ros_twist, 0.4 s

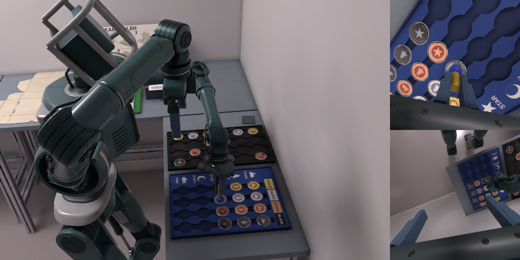R 318 -152 518, 0 0 -100, 0 100 0, 110. L 411 62 52, 5 -22 -97, -64 74 -20, 15. Base. Camera 437 -905 1059, -9 79 -61, 100 8 -4

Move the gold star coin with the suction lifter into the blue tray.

right_twist: {linear: {x: 0.000, y: 0.000, z: 0.000}, angular: {x: 0.00, y: 0.00, z: 0.00}}
right_gripper: {position: 0.110}
left_twist: {linear: {x: -0.026, y: 0.049, z: 0.031}, angular: {x: 0.05, y: 0.00, z: -0.07}}
left_gripper: {position: 0.000}
cmd_vel: {linear: {x: 0.000, y: 0.000}, angular: {z: 0.000}}
